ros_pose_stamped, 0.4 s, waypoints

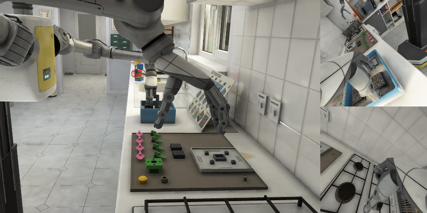R 547 -527 302, 0 0 -100, 98 -18 0, 104, tips 9 -10 133, 25 112 135, 6 113 135, -11 113 131. L 525 514 89, 2 0 -100, 0 100 0, 66, tips 12 -9 133, 26 -91 135, 7 -92 136, -11 -44 71. Base. Camera 434 -1070 479, 10 96 -25, 100 -9 3
right_pose: {position: {x: 0.5473, y: -0.5267, z: 0.3017}, orientation: {x: 0.767, y: 0.642, z: 0.001, w: 0.000}}
right_gripper: {position: 0.1037}
right_thumb: {thumb_x: 0.0088, thumb_y: -0.0100, thumb_z: 0.1331}
right_index: {index_x: 0.0249, index_y: 0.1122, index_z: 0.1349}
right_middle: {middle_x: 0.0065, middle_y: 0.1127, middle_z: 0.1353}
right_ring: {ring_x: -0.0114, ring_y: 0.1131, ring_z: 0.1313}
left_pose: {position: {x: 0.5254, y: 0.5144, z: 0.0887}, orientation: {x: -0.002, y: 1.000, z: 0.001, w: 0.011}}
left_gripper: {position: 0.0660}
left_thumb: {thumb_x: 0.0119, thumb_y: -0.0094, thumb_z: 0.1334}
left_index: {index_x: 0.0256, index_y: -0.0914, index_z: 0.1353}
left_middle: {middle_x: 0.0069, middle_y: -0.0918, middle_z: 0.1356}
left_ring: {ring_x: -0.0107, ring_y: -0.0435, ring_z: 0.0709}
base: {forward: 0.0000, left: 0.0000, turn_left: 0.000}

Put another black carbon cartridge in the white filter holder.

right_pose: {position: {x: 0.5471, y: -0.5241, z: 0.3030}, orientation: {x: 0.767, y: 0.642, z: 0.001, w: 0.000}}
right_middle: {middle_x: 0.0065, middle_y: 0.1127, middle_z: 0.1354}
left_pose: {position: {x: 0.5322, y: 0.4790, z: 0.1529}, orientation: {x: -0.076, y: 0.997, z: -0.002, w: 0.006}}
left_gripper: {position: 0.0702}
left_thumb: {thumb_x: 0.0120, thumb_y: -0.0075, thumb_z: 0.1334}
left_index: {index_x: 0.0255, index_y: -0.0913, index_z: 0.1353}
left_middle: {middle_x: 0.0069, middle_y: -0.0920, middle_z: 0.1356}
left_ring: {ring_x: -0.0107, ring_y: -0.0435, ring_z: 0.0710}
base: {forward: 0.0000, left: 0.0002, turn_left: 0.001}
